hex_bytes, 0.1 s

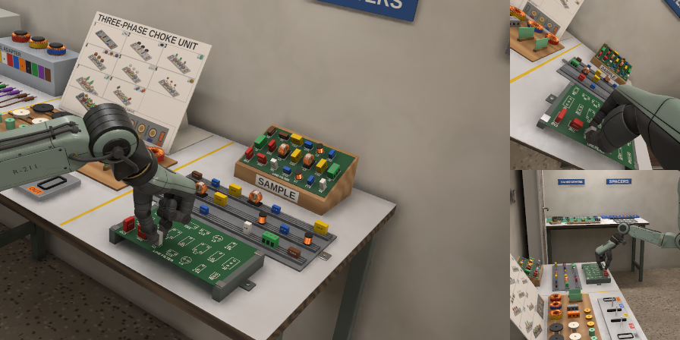R -106 569 851, 1 100 -2, 64 1 77, 0, tips 20 42 148, 22 65 150, 8 54 76, -13 52 67. Base. Camera 628, 5 45 89, 99 -12 0

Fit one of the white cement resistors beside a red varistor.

8007F7816800800800FFF800800800800800800800800800800800800800800800
